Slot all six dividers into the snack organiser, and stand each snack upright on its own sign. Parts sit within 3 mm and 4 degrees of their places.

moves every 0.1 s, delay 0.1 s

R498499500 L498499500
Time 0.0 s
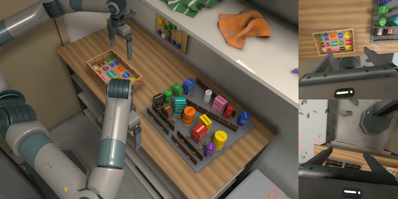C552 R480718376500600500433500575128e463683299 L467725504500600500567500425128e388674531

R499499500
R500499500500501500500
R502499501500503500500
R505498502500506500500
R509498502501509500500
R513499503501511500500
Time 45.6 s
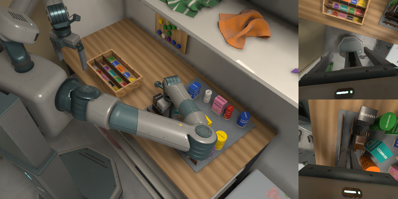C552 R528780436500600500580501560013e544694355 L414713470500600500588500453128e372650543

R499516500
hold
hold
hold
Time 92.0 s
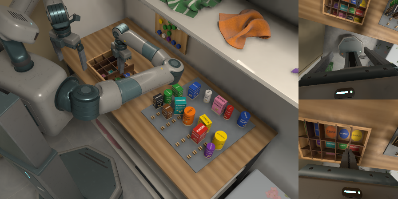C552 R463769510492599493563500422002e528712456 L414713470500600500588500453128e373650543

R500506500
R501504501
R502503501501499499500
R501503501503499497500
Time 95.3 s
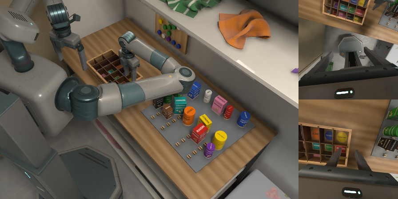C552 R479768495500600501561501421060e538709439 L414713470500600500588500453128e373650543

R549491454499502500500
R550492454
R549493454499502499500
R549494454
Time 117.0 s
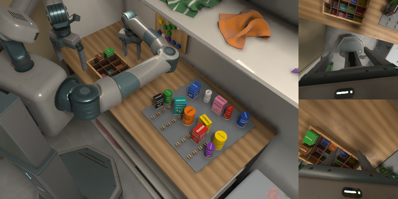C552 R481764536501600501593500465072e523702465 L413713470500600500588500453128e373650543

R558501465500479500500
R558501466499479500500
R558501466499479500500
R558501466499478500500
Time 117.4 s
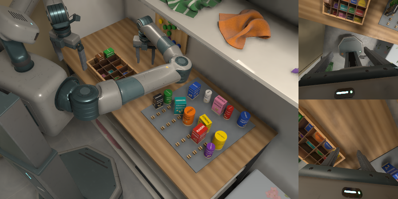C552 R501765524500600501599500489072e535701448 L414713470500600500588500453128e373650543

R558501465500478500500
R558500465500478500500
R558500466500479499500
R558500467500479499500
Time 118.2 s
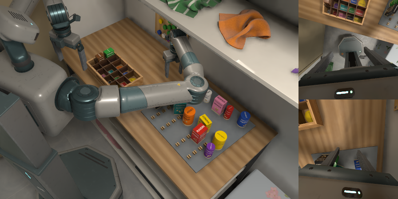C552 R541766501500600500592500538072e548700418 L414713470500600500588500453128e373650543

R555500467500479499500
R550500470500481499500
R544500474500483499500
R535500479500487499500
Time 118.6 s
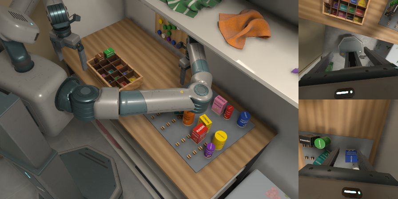C552 R559767490499600500581500559072e550699406 L414713470500600500588500453128e373650543

R526499485500490499500
R515499490
hold
hold
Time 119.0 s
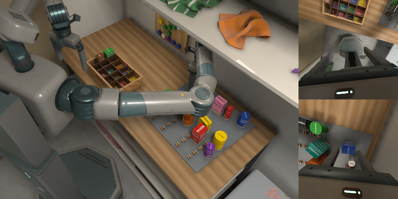C552 R568767485500600501574500567072e550698402 L414713470500600500588500453128e373650543

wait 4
R498498501
R497498501
hold
hold
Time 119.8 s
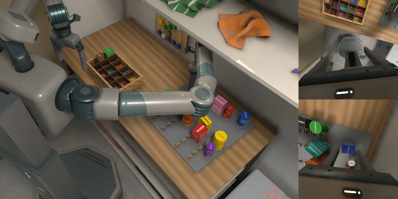C552 R568767485500600500574500567072e550698401 L414713470500600500588500453128e373650543

hold
R499509499
R499518500
R499525500
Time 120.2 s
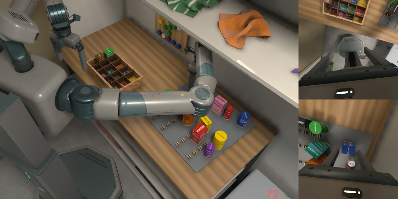C552 R568767485500600501574499567072e550698401 L414713470500600500588500453128e373650543

R499523500500500500500
R499516499
hold
hold
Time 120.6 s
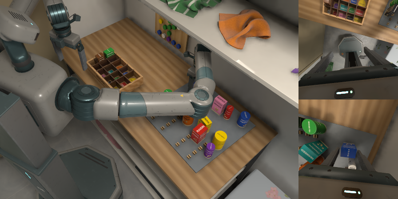C552 R568776485500600500574500567072e550702402 L414713470500600500588500453128e373650543

hold
R499498500500500500483
hold
hold
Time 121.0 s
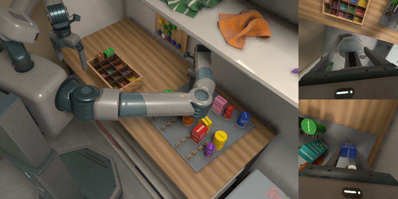C552 R568776485500600500574500567058e550702402 L414713470500600500588500453128e373650543

R498498500500500500497
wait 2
R498496500
R492486503e500494504
R483475508e500490506
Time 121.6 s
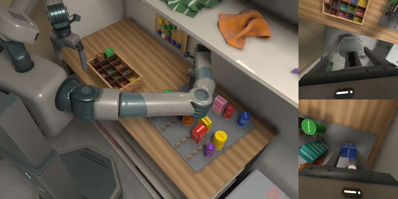C552 R568776486500600500574500567056e550702402 L414713470500600500588500453128e373650543

R467470516e500488514
R453471523500501500500
R442477529
R438481532500501500500
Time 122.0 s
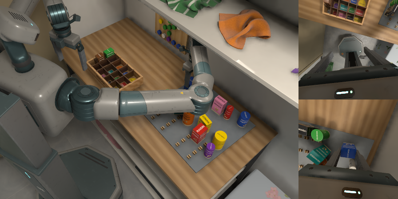C552 R559768490500600500574500567056e550698405 L414713470500600500588500453128e372650543

R436485532
R436486532500501500500
R436486532
R435487532
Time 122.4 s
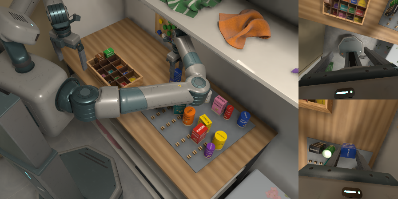C552 R539763501500600500575500566056e548698417 L414713470500600500588500453128e372650543

R435487532500501500500
R435488532
R436487532
R436488532500501501500
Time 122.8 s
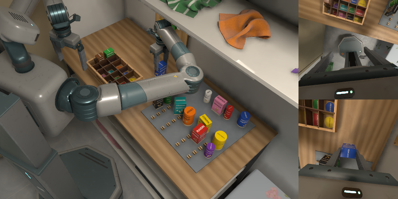C552 R520759511500600500576500565056e544697432 L414713470500600500588500453128e373650543

R436488532
R435489532e469493552
R435490532e466495551
R435491532501501500500e464495549
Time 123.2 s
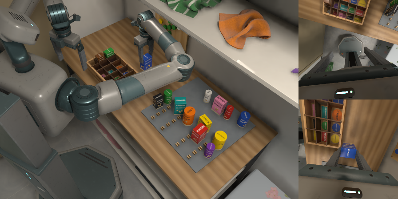C552 R497755524500600500576500565056e535696449 L414713470500600500588500453128e373650543

R435493532
R435493532
R436493532500501500500
R437493531
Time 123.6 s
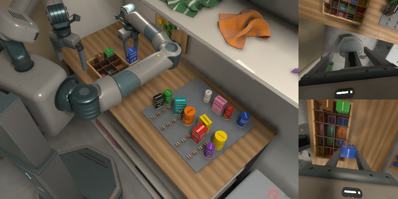C552 R475753535500600500577500564056e523695466 L414713470500600500588500453128e373650543

R442494528
R448494525
R459495520
R469496515501501500500
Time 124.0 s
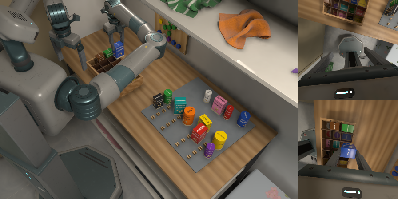C552 R458751545500600499577501563056e507693480 L413713470500600500588500453128e373650543

R482497508
hold
hold
hold
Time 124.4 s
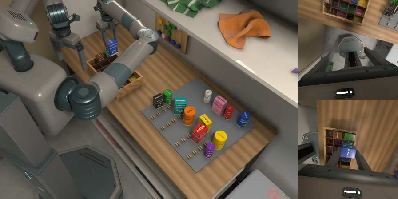C552 R448751550500600500578500563056e500692484 L413713470500600500588500453128e373650543

hold
hold
R500499499
R501499499
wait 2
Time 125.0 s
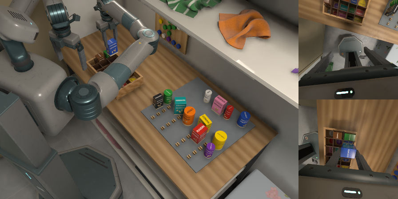C552 R448751550500600500578500563056e501692484 L413713470500600500588500453128e373650543

hold
R499510498
R499521498
R500534498
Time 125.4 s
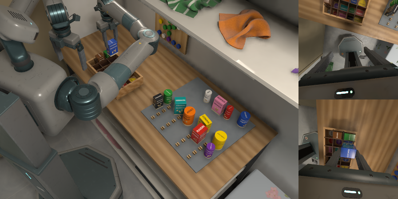C552 R448752550500600500578500563056e501693484 L413713470500600500588500453128e373650543

R500541499
R500543499
R499540499
R499531499
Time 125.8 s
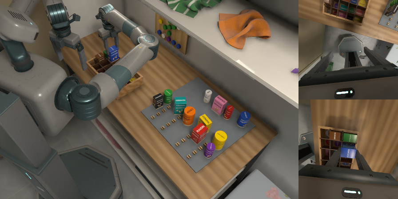C552 R448766550500600500578500563056e501700483 L413713470500600500588500453128e373650543

R499523498
R500512499
hold
hold
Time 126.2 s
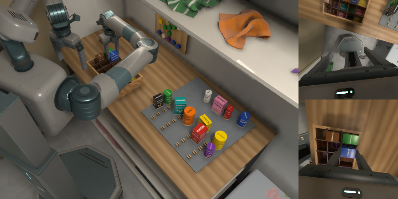C552 R448774550500600500578500563056e500705483 L413713470500600500588500453128e373650543

hold
R499499499500500500508
hold
hold
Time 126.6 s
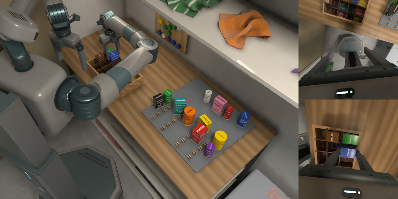C552 R448774550500600500578500563064e500705483 L413713470500600500588500453128e373650543

hold
R500497499
R500484499
R501470499
R503462497
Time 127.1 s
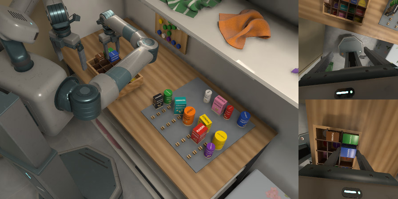C552 R448771550500600500578500563064e500705483 L413713470500600500588500453128e373650543

R508463494500501500500
R523475486500503500500
R539487479500506500485
R554497472500508500500
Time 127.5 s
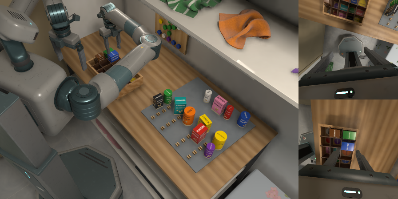C552 R452761547500600500579500561059e503698482 L413713470500600500588500453128e373650543

R560501468500509500500
R563503466500510500500
R562503466499510500500
R562504466499510500500
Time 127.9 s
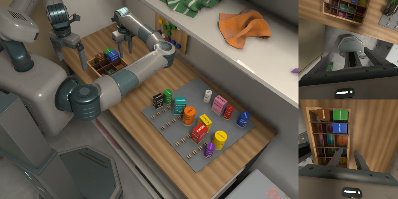C552 R472761537500600501585500552049e519699469 L414713470500600500588500453128e373650543

R562504467499509500500
R563504467500509500500
R563504467500509500500
R562504466500510499500
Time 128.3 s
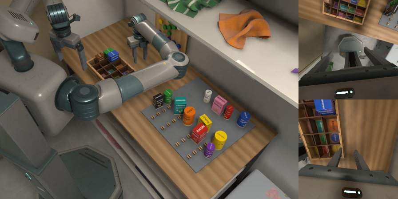C552 R493763526499600501590500543049e532700453 L414713470500600500588500453128e373650543

R562504466499510499500
R562503467499510499500
R562503467499510500500
R562504467500510500500
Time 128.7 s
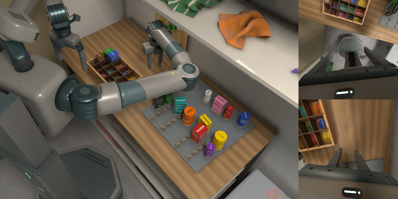C552 R514764515500600500595500532049e541700436 L414713470500600500588500453128e373650543

R562504467500509500500
R562504467500509499500
R562503467500509499500
R561503467500510499500
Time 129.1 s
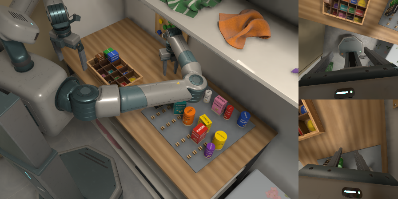C552 R535766503499600500598500522049e547700421 L414713470500600500588500453128e373650543

R562503467500510499500e507497468
R562503467500510500500e506494472
R562503467500509500500e504497474
R561503467500509500500e503498476
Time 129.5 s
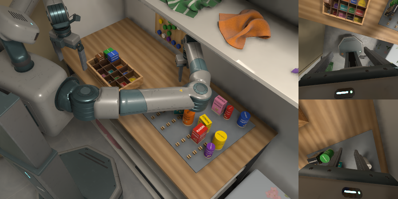C552 R557768492499600500599501510049e550699408 L414713470500600500588500453128e373650543

R560503467500509499500
R555503470500509499500
R548502474500508499500
R538502479500506499500
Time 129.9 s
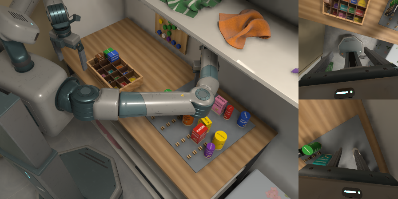C552 R576769481499600500600501500049e550698400 L414713470500600500588500453128e373650543

R529501484500505499500
R517500491
hold
hold
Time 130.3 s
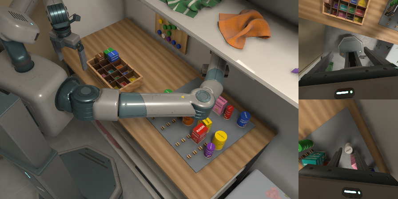C552 R586770476499600500600501494049e551699398 L414713470500600500588500453128e372650543

hold
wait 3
R497497500
hold
hold
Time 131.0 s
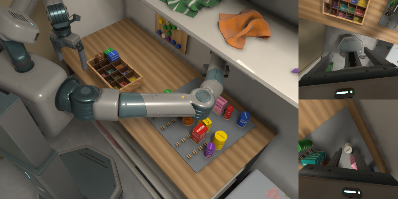C552 R586770476500600500600500494049e551699398 L414713470500600500588500453128e373650543

hold
hold
R499509500
R499519500
R499525500
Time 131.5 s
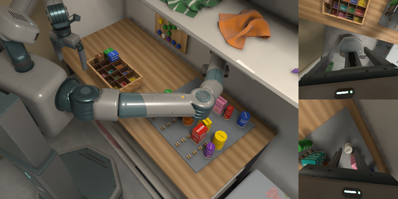C552 R586771476500600500600500494049e551699398 L414713470500600500588500453128e373650543

R499524500
R499516500
hold
hold
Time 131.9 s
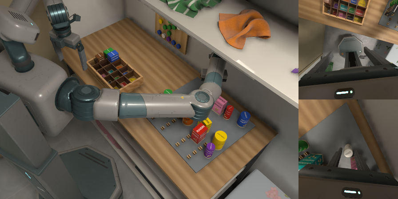C552 R586779477500600500600500494049e550702399 L414713470500600500588500453128e373650543

hold
R498498499500500500482
hold
hold
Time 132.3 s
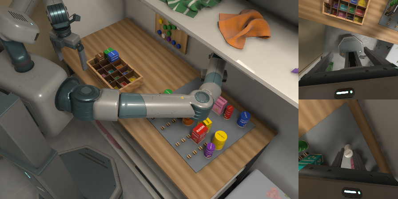C552 R586779476500600500600500494034e550702399 L414713470500600500588500453128e373650543

hold
R498496500
R493487502
R484476505500501499500
R468471511500503499500
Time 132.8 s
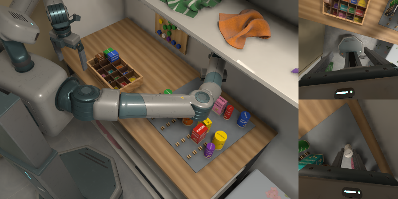C552 R586778477500600500600500494034e550702399 L414713470500600500588500453128e373650543

R452472516500505500500
R442477520500506500500
R437483522500506500500e500494513
R435487523500506500500e499496517
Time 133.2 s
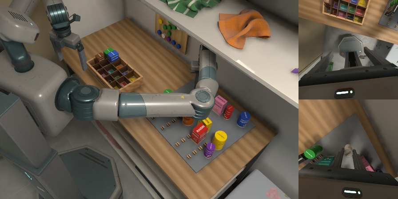C552 R570769482501600500599499489034e550699399 L414713470500600500588500453128e372650543

R435488523500506501500
R435488522500506501500
R435489522500506501500
R435489522500506501500
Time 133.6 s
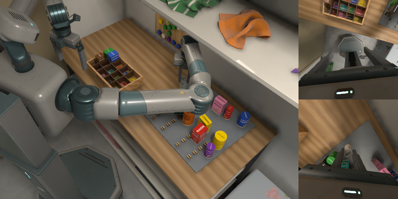C552 R552766490501600500598499483034e550698404 L414713470500600500588500453128e372650543

R434489523500506501500
R435488523500506501500
R435489523500506500500
R435489522500506500500
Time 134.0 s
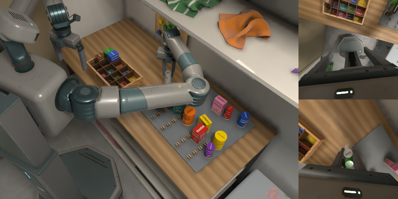C552 R528762499500600500597500475034e549699415 L414713470500600500588500453128e373650543

R435489522500506500500e486497545
R435489522500506500500
R435490522500506500500
R434491523500506501500
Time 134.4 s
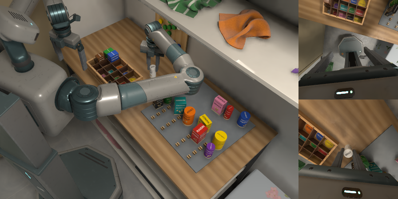C552 R506759507501600500595499468034e544698429 L414713470500600500588500453128e373650543

R434492523500506501500
R435492523500506501500
R435493523500506500500
R435493523500506500500
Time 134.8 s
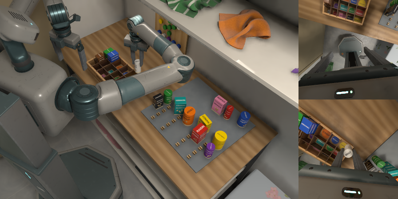C552 R485756515500600500592500461034e537698446 L414713470500600500588500453128e373650543

R434493523500506500500
R434492522500506500500
R434492522501506500500
R435493522501506500500
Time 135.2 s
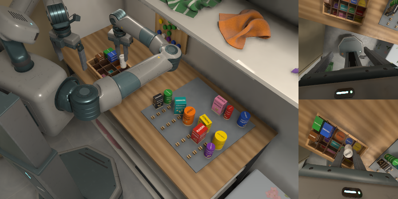C552 R463754523500600499589499455034e525698463 L414713470500600500588500453128e373650543

R435493522501506501500
R435493522500506501500
R436493522500506501500
R439494521500506500500
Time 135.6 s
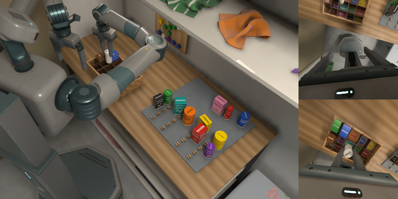C552 R442752531500600500586500449034e509697478 L413713470500600500588500453128e373650543

R445495519501505500500
R454498516501505500500
R463500512
R471505509501503500500
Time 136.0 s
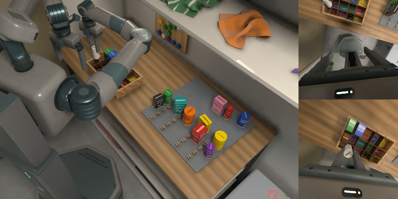C552 R424751538500600499582500443034e493695488 L413713470500600500588500453128e373650543

R478507507
R486506504
R493503502
hold
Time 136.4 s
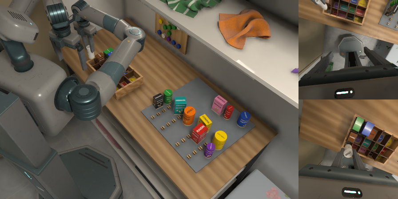C552 R417753541500600500581500442034e485696492 L413713470500600500588500453128e373650543

hold
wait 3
R501499498
hold
hold
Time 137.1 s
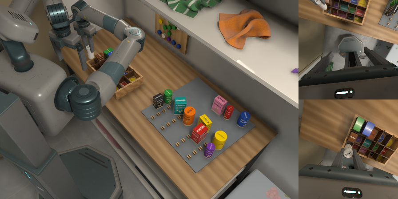C552 R416753541500600500581500442034e485696492 L413713470500600500588500453128e373650543

R501499498
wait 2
R500499499
R500501499500501500500
R500510499
